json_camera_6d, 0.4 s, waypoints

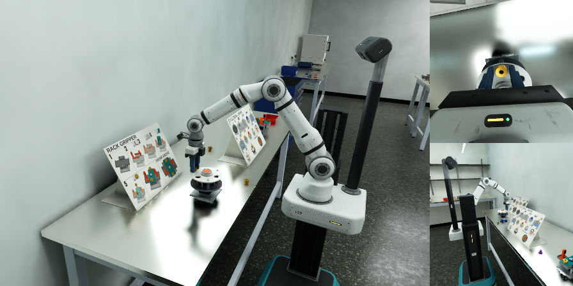R -96 120 1451, -5 93 37, 42 -32 85, 35. Base. Camera 763, 4 -93 -36
{"arm": {"position": [-0.096, 0.120, 1.451], "rotation": [-0.905, -0.198, 0.376, 0.422, -0.319, 0.849], "gripper": 0.035}, "base": [0.000, 0.000, 0.000]}

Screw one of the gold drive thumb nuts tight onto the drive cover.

{"arm": {"position": [-0.096, 0.120, 1.451], "rotation": [-0.903, -0.200, 0.380, 0.426, -0.318, 0.847], "gripper": 0.000}, "base": [0.000, 0.000, 0.000]}
